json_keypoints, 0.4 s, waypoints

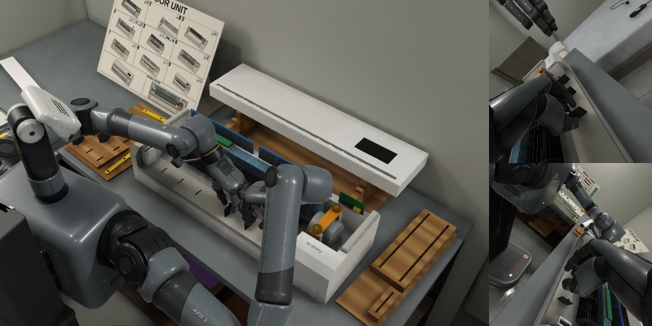R 309 -342 225, 2 7 -100, 11 99 8, 15, tips 16 31 123, 25 63 125, 6 62 124, -13 40 67. L 410 -202 106, 3 -5 -100, 17 98 -5, 20, tips 16 -28 123, 25 -65 125, 6 -65 124, -13 -40 67. Base. Camera -378 -718 1165, 62 37 -69, 51 -86 0
{"right": {"points": [306.4, -351.3, 345.1, 306.8, -359.6, 224.1, 310.5, -325.3, 226.7], "thumb": [16.3, 31.3, 123.3], "index": [24.9, 62.5, 125.0], "middle": [5.6, 62.2, 124.3], "ring": [-13.1, 40.1, 66.5]}, "left": {"points": [406.9, -195.8, 225.8, 413.6, -182.3, 105.1, 406.9, -222.1, 107.0], "thumb": [16.3, -28.2, 123.4], "index": [25.1, -65.0, 124.7], "middle": [5.6, -65.2, 124.1], "ring": [-13.1, -40.2, 66.6]}, "base": [0.0, 0.0, 0.000]}

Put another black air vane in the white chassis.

{"right": {"points": [306.1, -351.4, 345.0, 306.5, -360.0, 224.0, 310.2, -325.1, 226.6], "thumb": [16.3, 30.5, 123.7], "index": [24.5, 62.8, 124.8], "middle": [5.6, 62.8, 124.3], "ring": [-13.1, 40.0, 66.6]}, "left": {"points": [409.9, -172.1, 289.7, 416.3, -159.9, 168.8, 409.3, -199.6, 171.1], "thumb": [16.4, -28.6, 123.1], "index": [25.3, -65.8, 124.6], "middle": [5.6, -65.7, 124.1], "ring": [-13.2, -40.2, 66.7]}}
